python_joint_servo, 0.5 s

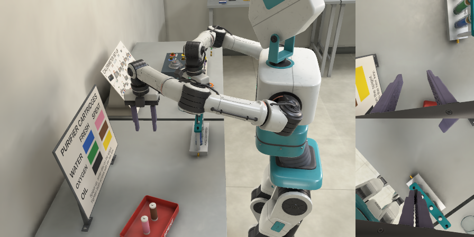R joints 106 5 -81 89 -75 100 -143, 386 43 240, 0 0 -100, 76 -65 0, 4. L joints 112 20 -110 63 -66 89 -43, 570 150 203, 0 0 -100, -99 -13 0, 60. Torso joints 380. Base. Camera 136 1225 995, 22 -80 -55, -97 -23 -6
right.servo_j([1.842, 0.092, -1.417, 1.556, -1.302, 1.748, -2.498])
right.gripper.move(0.004)
left.servo_j([1.958, 0.343, -1.926, 1.107, -1.148, 1.552, -0.750])
left.gripper.move(0.060)
torso.move(0.380)
base.move(0.000, 0.000, 0.000)

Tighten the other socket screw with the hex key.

right.servo_j([1.833, 0.077, -1.411, 1.544, -1.310, 1.754, -2.598])
right.gripper.move(0.000)
left.servo_j([1.957, 0.344, -1.927, 1.109, -1.148, 1.550, -0.749])
